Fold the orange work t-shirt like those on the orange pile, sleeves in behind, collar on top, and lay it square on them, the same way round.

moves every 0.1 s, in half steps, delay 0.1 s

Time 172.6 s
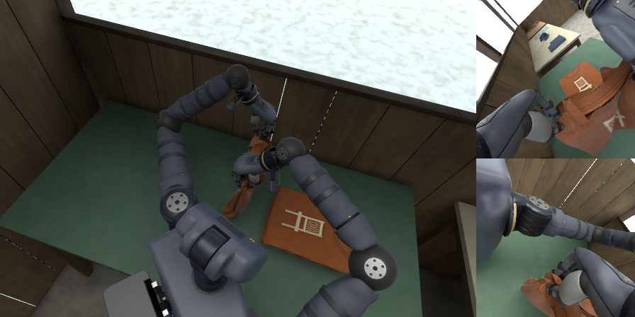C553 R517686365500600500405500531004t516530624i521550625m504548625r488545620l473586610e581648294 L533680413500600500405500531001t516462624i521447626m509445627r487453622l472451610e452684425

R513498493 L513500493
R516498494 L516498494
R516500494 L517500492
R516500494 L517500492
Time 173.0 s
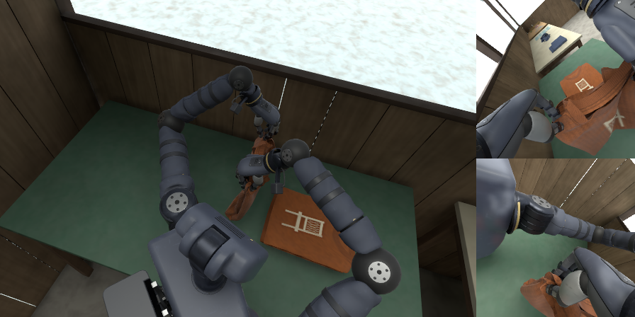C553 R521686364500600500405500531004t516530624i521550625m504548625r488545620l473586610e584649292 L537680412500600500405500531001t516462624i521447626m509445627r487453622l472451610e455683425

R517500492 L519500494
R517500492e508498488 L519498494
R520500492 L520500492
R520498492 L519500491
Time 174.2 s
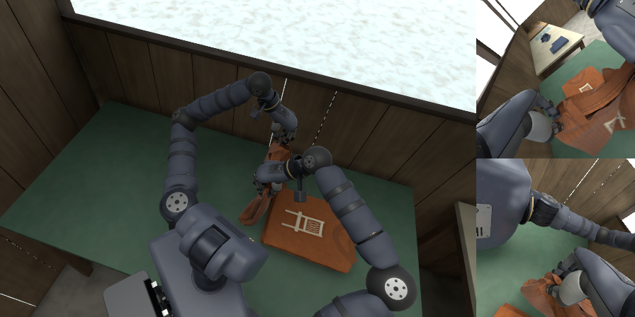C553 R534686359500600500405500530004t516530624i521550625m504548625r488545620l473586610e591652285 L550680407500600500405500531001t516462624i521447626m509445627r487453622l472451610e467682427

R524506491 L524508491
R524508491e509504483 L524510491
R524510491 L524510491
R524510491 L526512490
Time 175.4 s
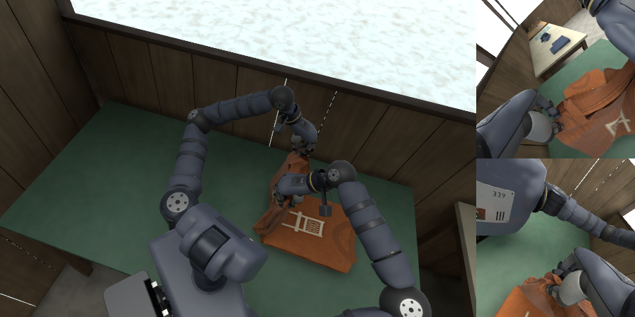C553 R550693353500600500405500530004t516530624i521550625m504548625r488545620l473586610e598658276 L568687401500600500405500531001t516462624i521447626m509445627r487453622l472451610e480682427

R524510491 L526510490
R523508490 L524510491
R524510491 L526510493
R523512492 L526510490
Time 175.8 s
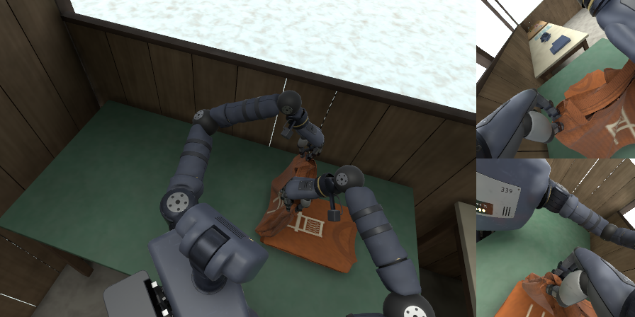C553 R556695351500600500405500530004t516530624i521550625m504548625r488545620l473586610e600659273 L573690399500600500405500531001t516462624i521447626m509445627r487453622l472451610e485682426

R523510492 L524510491
R523510492 L523512492
R523510492 L523512492
R520512492 L523510492
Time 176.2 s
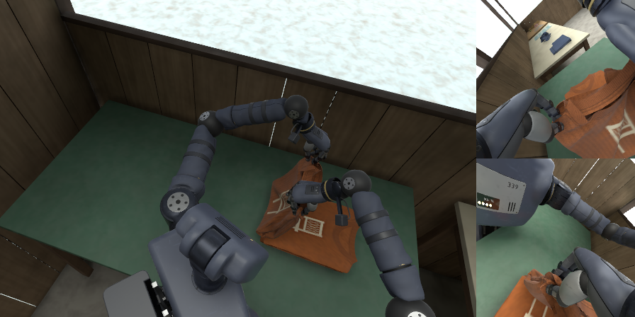C553 R561698350500600500405500530004t516530624i521550625m504548625r488545620l473586610e602662271 L579692397500600500405500531001t516462624i521447626m509445627r487453622l472451610e489683425

R520512492 L523510492
R520510492 L520512492
R519510494e505504487 L517512492
R519512494e503502489 L519512494
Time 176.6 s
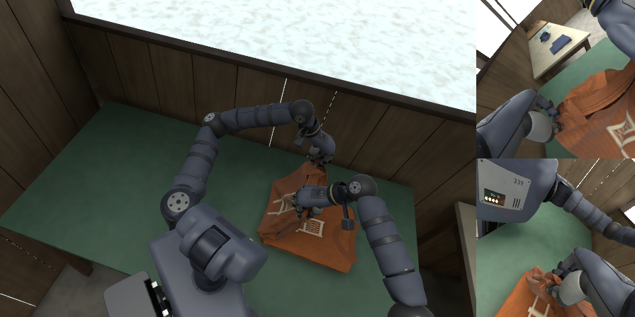C553 R565700348500600500405500530004t516530624i521550625m504548625r488545620l473586610e603664269 L584695396500600500405500531001t516462624i521447626m509445627r487453622l472451610e493684424

R517510495 L519512494
R517510495 L519512494
R516510494 L517510495
R516510494 L516510494
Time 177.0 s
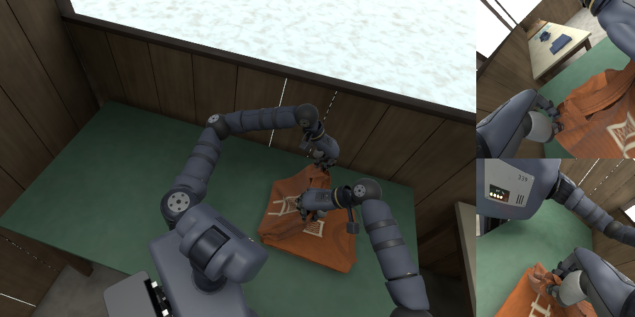C553 R570703347500600500405500530004t516530624i521550625m504548625r488545620l473586610e605666266 L588698394500600500405500531001t516462624i521447626m509445627r487453622l472451610e497685423

R514510495 L514510495
R514510495 L514510495
R513508496 L513510496e506496497
R512508495 L512508495
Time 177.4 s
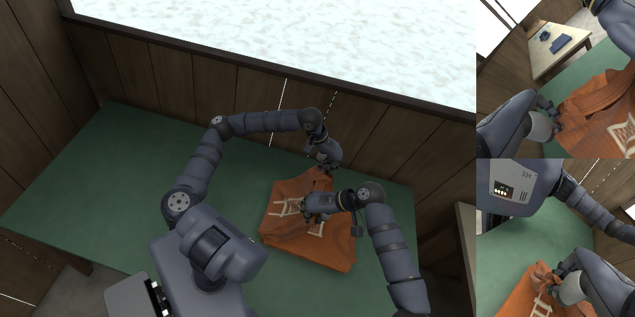C553 R573705346500600500405500530004t516530624i521550625m504548625r488545620l473586610e605667265 L591700393500600500405500531001t516462624i521447626m509445627r487453622l472451610e499685423

R510508496 L510506496
R509506498 L512506495
R509506498 L510508496
R507506496 L509508498
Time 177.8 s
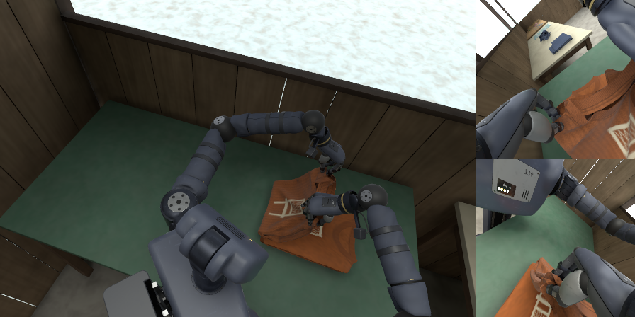C553 R575707345500600500405500530004t516530624i521550625m504548625r488545620l473586610e606669265 L594702392500600500405500531001t516462624i521447626m509445627r487453622l472451610e501685422

R507506496 L507506499
R506504497 L506504497
R504502499 L503502497
R501500499
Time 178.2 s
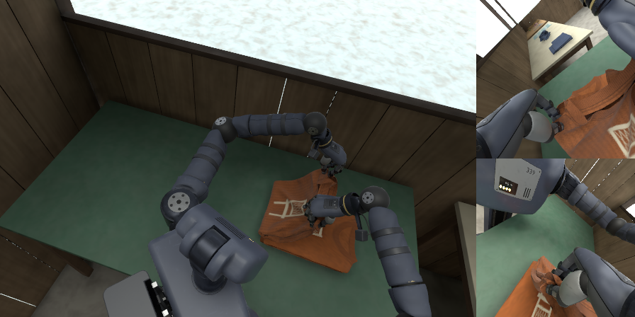C553 R576708345500600500405500530004t516530624i521550625m504548625r488545620l473586610e606670264 L595703392500600500405500531001t516462624i521447626m509445627r487453622l472451610e502686421

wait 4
L500500500
hold
hold
R501500499 L501500499
R503500497 L503500497
R506500495 L506500495
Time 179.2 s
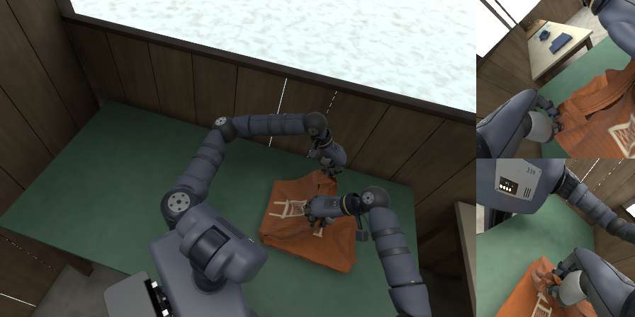C553 R577708345500600500405500530004t516530624i521550625m504548625r488545620l473586610e606670264 L595703392500600500405500531001t516462624i521447626m509445627r487453622l472451610e502686421

R507500493 L507500493
R507500493503502500500e502494490 L507500493
R507500493 L507502493
R509500492 L509502492
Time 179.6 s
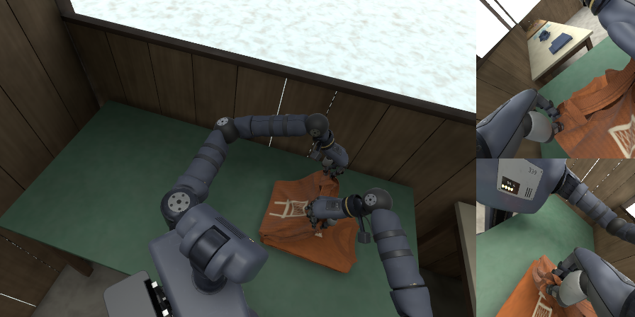C553 R578708344500600500405500531004t516530624i521550625m504548625r488545620l473587610e607670262 L597704391500600500405500531001t516462624i521447626m509445627r487453622l472451610e504686421

R510502491 L509502492
R512500492 L510502493
R510500493 L510502493
R507500493 L507500493
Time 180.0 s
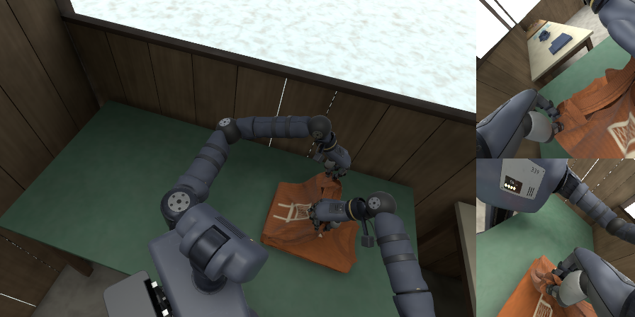C553 R580709342500600501405500531004t516530624i521550625m504548625r488545620l473587610e607670260 L599704389500600500405500531001t516462624i521447626m509445627r487453622l472451610e506686420

R506500495 L506500495
R504500496 L504500496
R504500496 L504500496
hold
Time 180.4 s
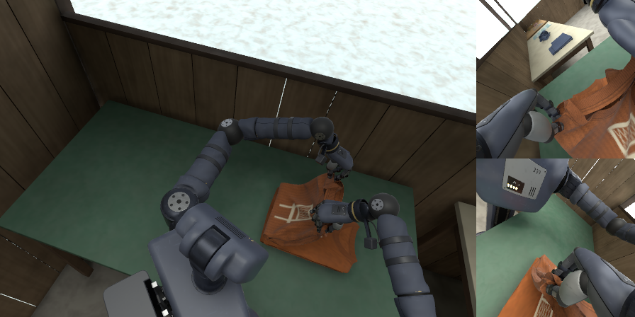C553 R582709341500600501405500531004t516530624i521550625m504548625r488545620l473587610e607671259 L600704388500600500405500531001t516462624i521447626m509445627r487453622l472451610e507686419

hold
hold
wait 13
R501502499 L503504497
R506506497 L506508497
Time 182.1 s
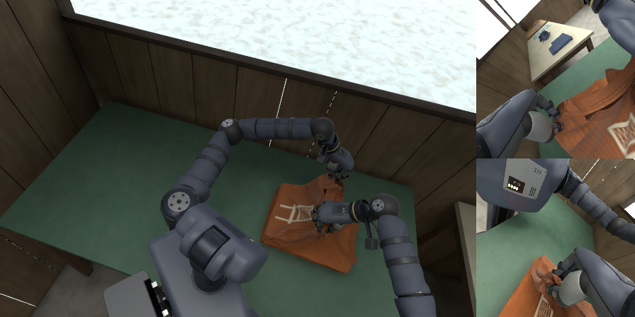C553 R582709341500600501405500531004t516530624i521550625m504548625r488545620l473587610e607671259 L601704388500600500405500531001t516462624i521447626m509445627r487453622l472451610e508686419

R509510498 L509512498
R509512498 L511512498
R509514498 L513514496
R509514498 L513514496
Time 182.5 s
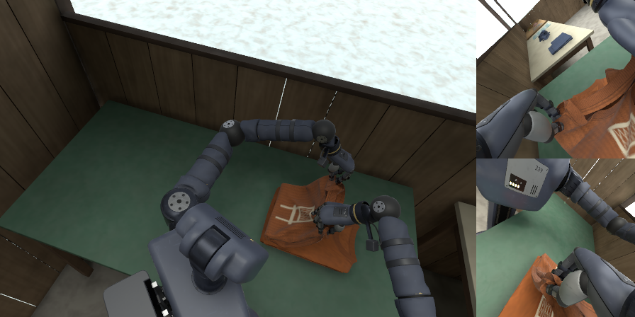C553 R584711340500600501405500531004t516530624i521550625m504548625r488545620l473587610e608672258 L602707387500600500405500531001t516462624i521447626m509445627r487453622l472451610e509687418

R511516498 L514518495
R513518496 L516520496
R513520496499500499500 L516522496501500501500
R513522496e501504499 L517522495
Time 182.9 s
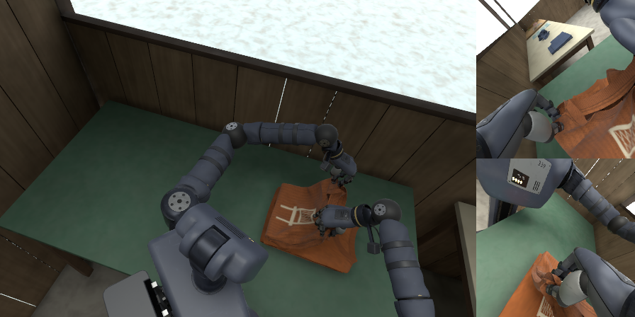C553 R586715340500600501405500531004t516530624i521550625m504548625r488545620l473587610e608674258 L606711387500600500405500531001t516462624i521447626m509445627r487453622l472451610e511688417

R514522498e501506499 L519524494
R516522496500500500500e501508499 L519526497
R516526496 L519528497
R516526496 L520528495
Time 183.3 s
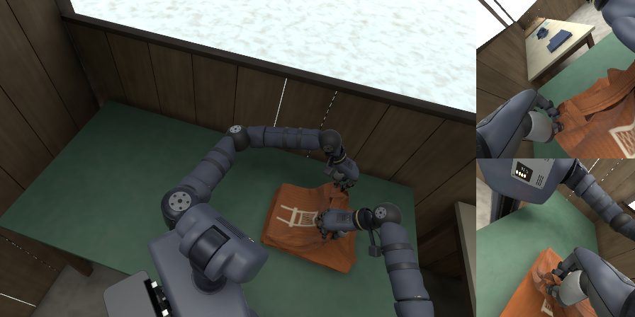C553 R589720339500600500405500531004t516530624i521550625m504548625r488545620l473587610e609676257 L610716386500600500405499531001t516462624i521447626m509445627r487453622l472451610e514690416

R516526496 L520528495
R516526496 L519530494
R516528496 L519532494
R516528496 L520532495
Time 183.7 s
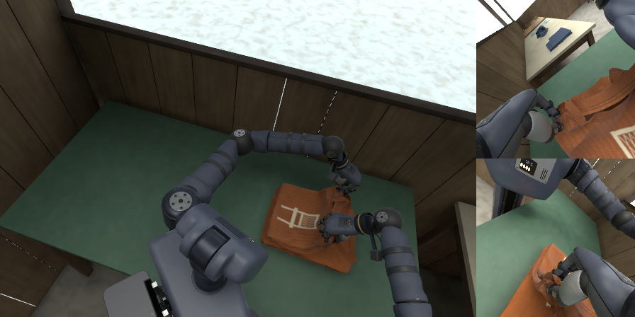C553 R593726338500600500405500531004t516530624i521550625m504548625r488545620l473587610e609680257 L614723385499600500405499531001t516462624i521447626m509445627r487453622l472451610e517693414

R516530496 L520530495
R514530498 L520532495
R514528498e501510501 L520532495
R513528496e501510501 L517532495
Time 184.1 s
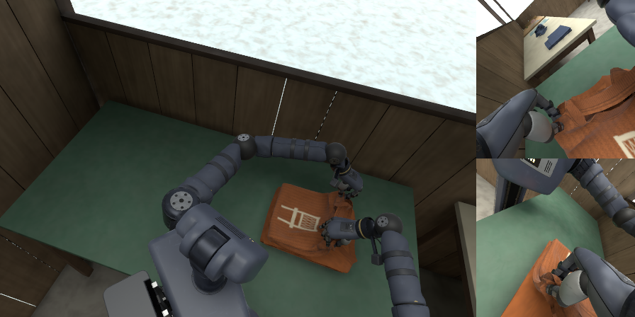C553 R596732338500600500405500531004t516530624i521550625m504548625r488545620l473587610e610683256 L618730384499600500405499531001t516462624i521447626m509445627r487453622l472451610e521697411

R513528496e501512501 L517532495
R513528496e501514501 L516532496
R511526498e501512504 L514528495
R511526498e501514504 L511530498
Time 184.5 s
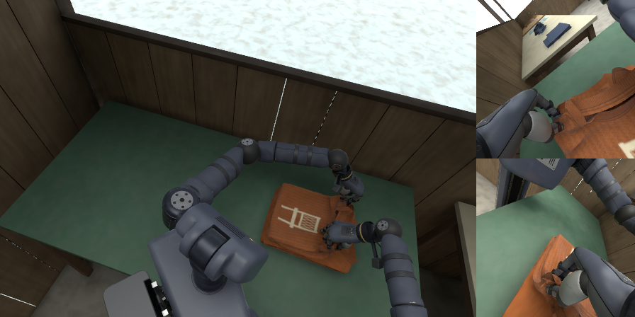C553 R599738337500600500405500531004t516530624i521550625m504548625r488545620l473587610e610686256 L622737383500600500405499531001t516462624i521447626m509445627r487453622l472451610e523700409

R509524498e501514504 L511530498
R507524499e500510500 L511528498
R507524499e500510500 L509526498
R506522497e501510501 L507524499
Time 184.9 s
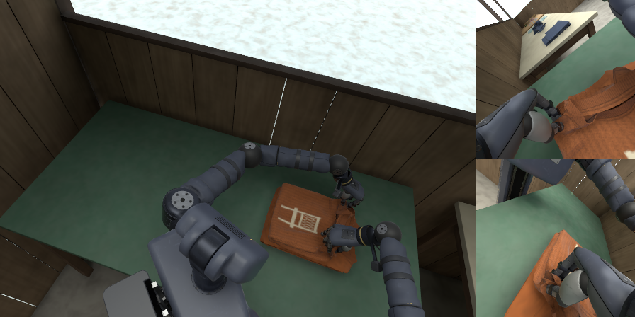C553 R601744336500600500405500531004t516530624i521550625m504548625r488545620l473587610e610689256 L625743382500600500405500531001t516462624i521447626m509445627r487453622l472451610e525703406

R504520499e500508503 L506522497
R504518499 L506520497
R504516499 L504518499
R504516499 L503518500
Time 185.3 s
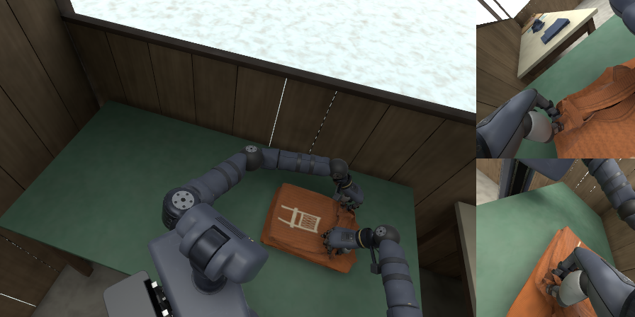C553 R602749336500600500405500531004t516530624i521550625m504548625r488545620l473587610e610691257 L627749381500600500405500531001t516462624i521447626m509445627r487453622l472451610e527705405

R503514500 L503516500
R501510499 L503512500
R500506500 L501506499
R500504500
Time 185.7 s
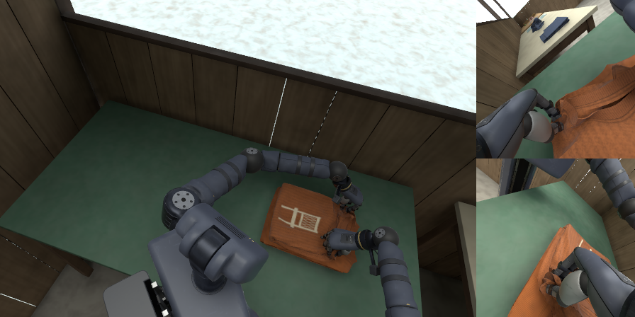C553 R603751336500600500405500531004t516530624i521550625m504548625r488544620l473587610e610692257 L627751381500600500405500531001t516462624i521447626m509445627r487453622l472451610e527706404

L500502500
hold
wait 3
R503504500500500503500t505542480i497478489m501491495r500502500 L503502500501500501500t505461478i498521489m496514492r500498500l500498500
R506504497t501519493i500502500m500510500r497517504l501500500 L507504499t502481491i499504497m496502497r499488501l498489501
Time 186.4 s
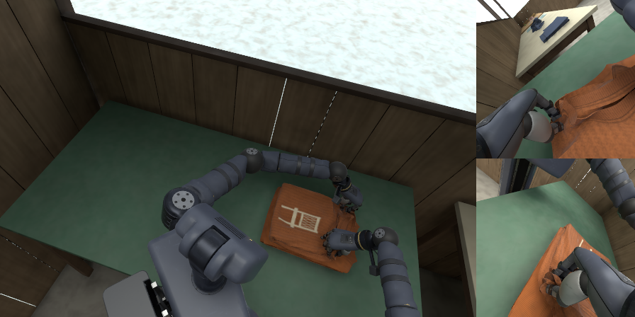C553 R603751336501600500405500531004t516530624i521550625m504548625r488544620l473587610e610692257 L627752381500600500405500531001t516462624i521447626m509445627r487453622l472451610e527707404

R506506497501500504500t499490500i500527502m500533502r499537504l500501499 L509504498501500504500t500507499i500485501m496489499r499478501l499476501
R506506497501500504500t499477500i500531500m500534500r499533502l500502499 L509504498t500518501i500483500m497484499r499475501l501477500
R506504497501500504500t499471501i499528498m501528499r501523499l500502499 L509502498500500503500t500522501i500482499m497484498r501485499
R506502497500500503500t500481500i499522495m502519497r501509498l500502499 L506502497501500504500t499520501i500491499m498490499l502494498
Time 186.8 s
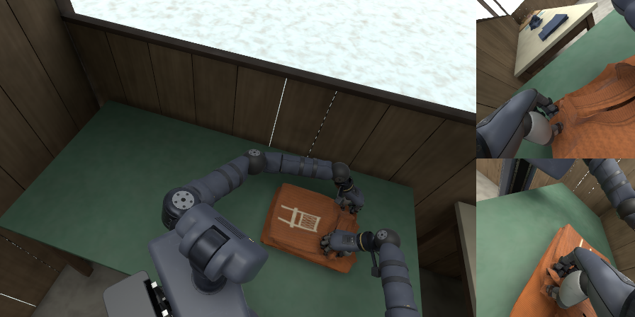C553 R604752336498600501405497531032t515524624i521570627m503573627r487575624l473585610e610694257 L629752381497600501405497531015t516466623i521436626m505436626r486433623l471431611e529706402

R503502497500500503500t500495500i499515496m502513498r501506498l499504499 L506502497t500513500m499497500l500498499
R503502497500498503500i499510497m501508498 L506504497503500503500t500508500i500500501
R506502497500500503500t500502500i500499501m500503499 L506504497501500504500t500503500
R506502497500500503500i501493502m500499500l500503499 L507502496t500490500i500502500r500504500l500504500
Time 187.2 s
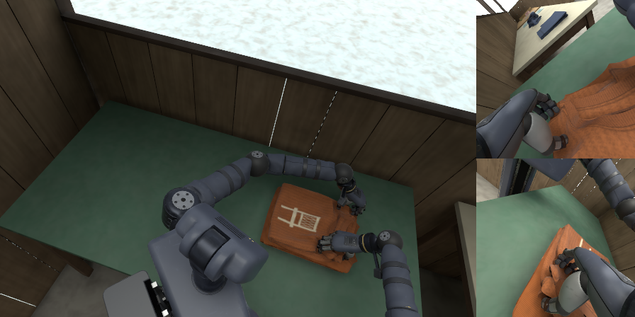C553 R605753335495600501405495531070t515507624i520593623m505592623r488585621l472587610e610695257 L630753380495600502405494531044t515486624i521427625m504427625r488427622l472425609e532705400

R506502497t500508500i501490503m499499502r500497500l501497500 L506502497500500503500t501476497i500508498m500503499
R506502497501500501500t501517499i500488501m499495502l501496500 L506502497t503466492i500513497m500506498r500503500
R506502497501500501500t501524497i500486500m499492501l500497500 L504502499501500501500t502472492i500512497m500507498r500503500l500503500
R509502498t501516497m500492500r500496500l499498499 Lt501489497i500506499r500504500l500504500
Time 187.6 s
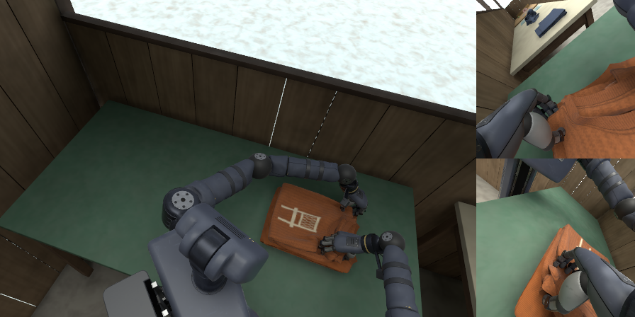C553 R606753334493600502405493531057t515515624i521584625m504591625r488584621l473584611e610696257 L631754380492600502405492531020t516467622i521434624m504430624r488431622l472429609e534705397

R507502499501500501500t500506499m500492500r500493500l499497498 Lt499502501i500501500m500503500r500505500l500505500
R507502499t500499501i500497500m500494500r500491500l499494498 Lt499506503i500500501m500502501r500505500l500505500
R507502496t500496501m500495500r500493500l500495499 Lt499507503i500499501m500501501
R507500496499500501500t500497501r500494500l500496500 Lt499507503l500503500
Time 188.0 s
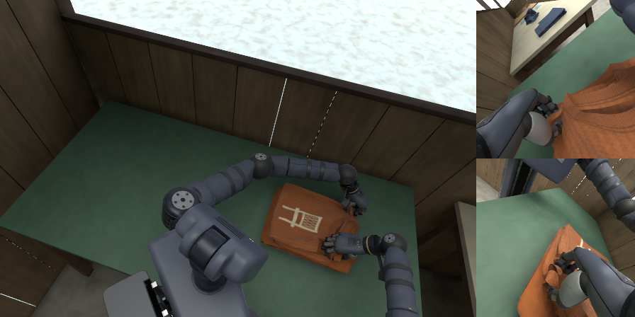C553 R608753334492600503405492531033t516529622i521573625m504582625r488577621l473578609e610696257 L631754380492600503405492530009t516460620i521437624m504435624r488436622l472434609e534705397

R509500498t500497501l500497500 Lr500502500l500502500
R507502499t499497501 Lt500504501r500502500l500502500
R509502498 Lt500503501m500500501
R507500496m500499500r500498500l500499500 Lt500503501i500499501
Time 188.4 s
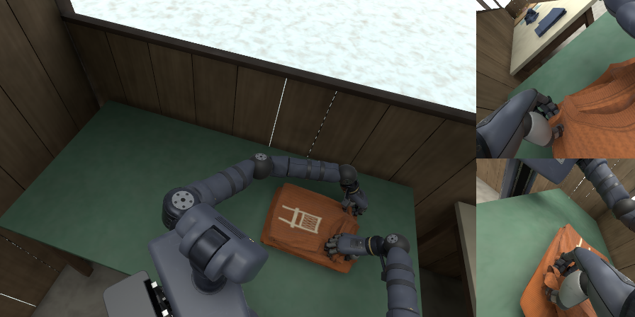C553 R609754333492600502405491530036t515525624i521572625m504579625r488572621l472574609e610697257 L631754380492600503405492531015t515466623i521436625m504435624r488439622l472437609e534705397

Rt500499500 Lt500503501
Rt500499500 Lr500501500l500501500
Ri500501500 Lm500501500
Rt500499500 Li500501500r500501500
hold
Lr500501500
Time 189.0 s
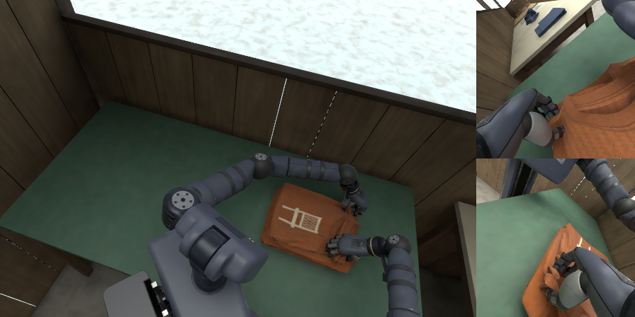C553 R610753333492600502405491531038t515523624i521573625m504578625r488571621l472573609e610697257 L631754380492600503405492531016t515468624i521436626m504436625r488441622l472439609e534705397

Ll500501500
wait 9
R503502500501500501500
L500500500500500503500
R501500499501500504500 L501500499501500504500
R501500499501500504500 L501500499501502504500
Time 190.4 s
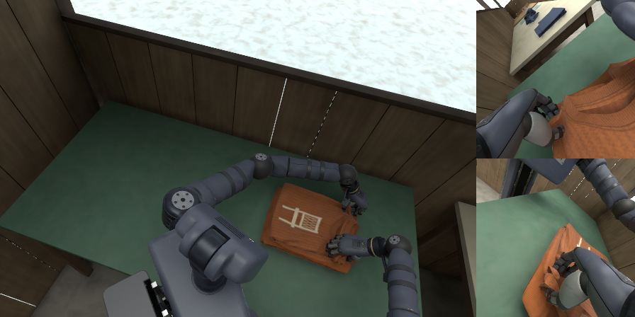C553 R610754333491600503405491530038t515523624i521573625m504578625r488571621l472573609e610697257 L631754380491600503405491530016t515468624i521436626m504436625r488441621l472440609e535705396

R503500497501500504500 L501500499501500504500
R504500499501500504500 L501500499501500504500
R504500499503500506500 L501500499501500504500
R503500497503500506500 L501500499501500504500
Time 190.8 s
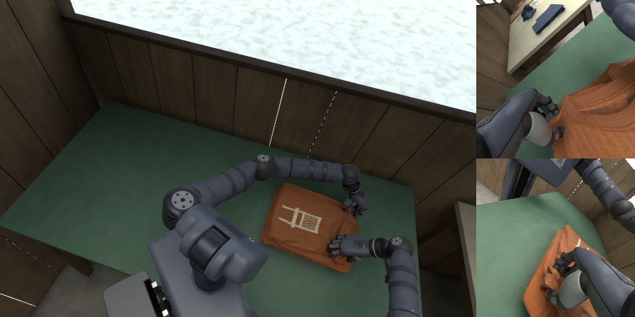C553 R611753333487599504406486530038t515523624i521573625m504578625r488571621l472573609e610698257 L632753380488599504406487531017t515468624i521436625m504436625r488441621l472440609e537703394

R504498496503502506500 L503500497503500506500
R506498497 L503500497503500506500
R506498497501500504500 L503498497501500504500
R506500497501500504500 L503498500501500504500
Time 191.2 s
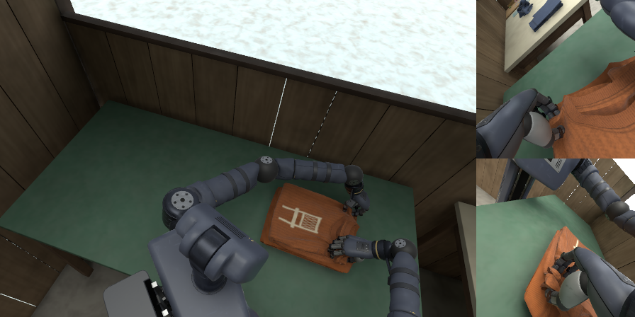C553 R612753332484598506406483531038t515523624i521573625m504578625r488571621l472573609e610699257 L632753379484599505406483531017t515469624i521437625m504436625r488441621l472440609e539702392

R506500497501500504500 L503500500501500504500
R504498496501500504500 L504500499501500504500
R504498496501500504500 L504498499501500504500
R506498497 L503498497501500504500
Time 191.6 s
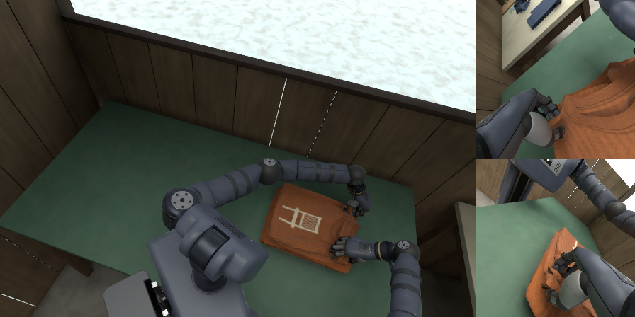C553 R613753331480598507407479530038t515523624i521573625m504578625r488571621l472573609e609700257 L633753379481598506407480530018t515469624i521437625m504436625r488441621l472440609e541701389

R504498499501500501500 L503500497
L503500500501500501500
R501500499
hold
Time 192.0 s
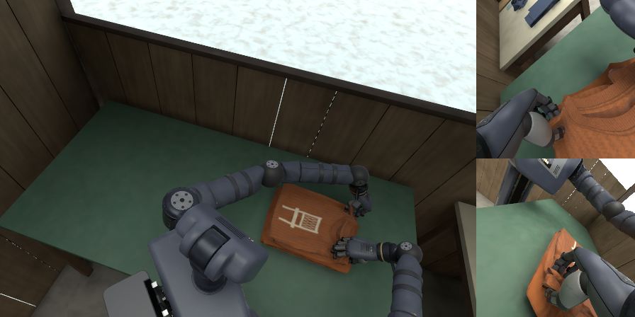C553 R613753331479597508407477530038t515523624i521573625m504578625r488571621l472573609e609700257 L633753379478597507407477530018t515469624i521437625m504436625r488441621l472440609e543700386

hold
hold
R500496500t500499500r500501500e501492501 L500496500t500501500i500499500r500499500l500498500
R500492500t500498500i500501500m500499500r500502500l500502500e503486503 L500492500499500499500t500505500i500495500m500495500r500492501l500492501
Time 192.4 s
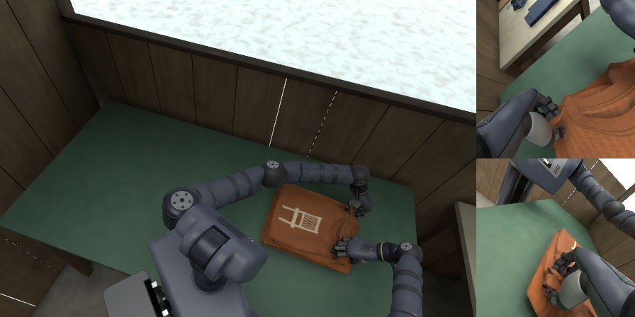C553 R614753331479597508407477530038t515523624i521573625m504578625r488571621l472573609e609700257 L633753379478597507407477530018t515469624i521437625m504436625r488441621l472440609e543700386

R500488500499500499500t500496500m500497500r500504500l500504500e503486503 L499486501t500510500i500490500m500490500r500486500l499486501
R500486500i500502500r500504500l500504500e500492497 L499484501499500499500t500511500i500490500m500490500r500489500l500489500
R499482499499498499500l500503500 L499482501500500497500r500490499l501490499
R499480499497498497500 L497480500500500497500l501495499
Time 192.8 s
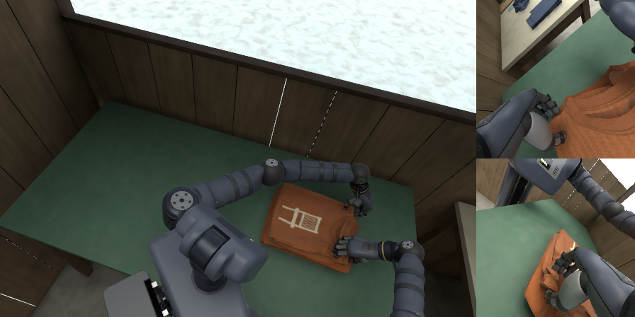C553 R614750331479598507407478530041t515519624i521575625m504576625r488575621l472577609e610698257 L633750379480598506407479530038t515479624i521427625m504427625r488429622l472427610e542699387

R500478500499500496500 L496478501499500496500
R497476500499500496500 L494476503499500496500r500499500e486486521
R499476499499500496500 L494474503499500496500
R499474499499500496500 L494470503497500494500
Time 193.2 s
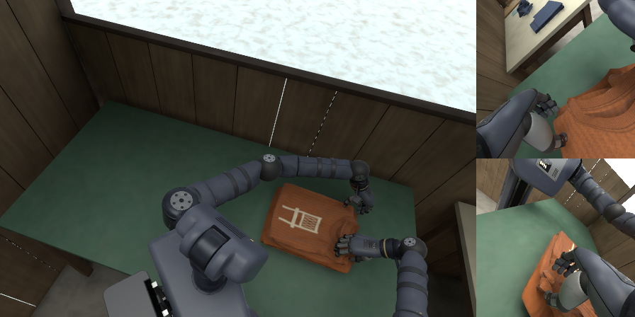C553 R614745331482598505406482530041t515519624i521575625m504575625r488575621l472578609e610695256 L632745380483598506407482530041t515482624i521425625m504425625r488424621l472423609e540697390

R497474497499500496500 L491470505497500494500
R499474496497500494500 L487470509497500494500
R497474494497500494500 L482468513497500494500
R496474493499500493500 L478466515497500494500
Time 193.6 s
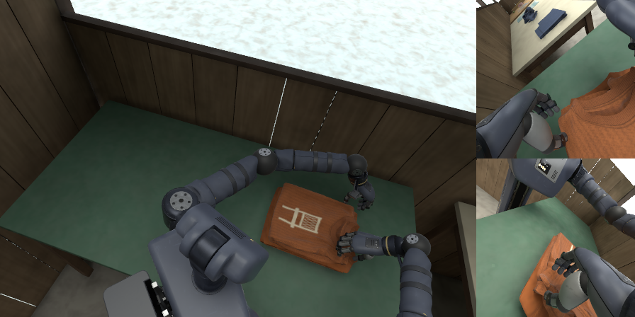C553 R614739330486599504406486530041t515519624i521575625m504575625r488575621l472578609e610692255 L630739381487599504406486531041t515482624i521425625m504425625r488424621l472423609e537696395

R498474491498500491500 L475468517497500494500
R496474490496500493500 L474468519497500494500
R496476490497500494500e500478489 L472468520499500493500
R496478490499500493500e499474484 L469470520498500491500
